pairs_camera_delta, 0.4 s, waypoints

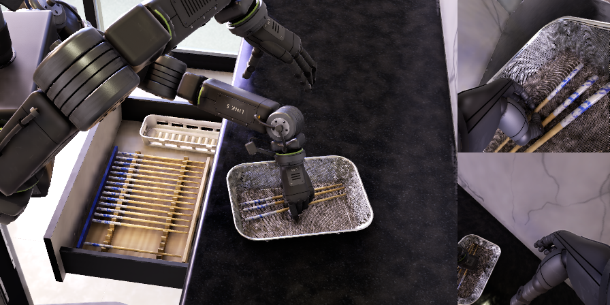R 79 -124 1108, -2 70 71, 99 10 -7, 81, tips 13 -10 103, 18 89 104, 3 90 105, -11 90 102, -24 88 86. L 135 127 1508, 1 66 75, -26 -72 64, 2, tips 14 -28 90, 15 -50 91, 6 -36 60, -8 -34 53, -18 -33 47. Base. Camera 1362, 1 -70 -71

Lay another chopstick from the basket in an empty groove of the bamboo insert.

R: position x=+0 y=+0 z=+0 | L: position x=-6 y=+7 z=-3 rotation rx=-3.0 ry=-3.6 rz=-1.8 grip=-2 thumb thumb_x=+0 thumb_y=-6 thumb_z=+0 index index_x=+0 index_y=+7 index_z=+0 middle middle_x=+0 middle_y=+0 middle_z=+3 ring ring_x=+0 ring_y=+0 ring_z=+3 little little_x=+1 little_y=+0 little_z=+2 | base forward=+0 left=+0 turn_left=+0.0
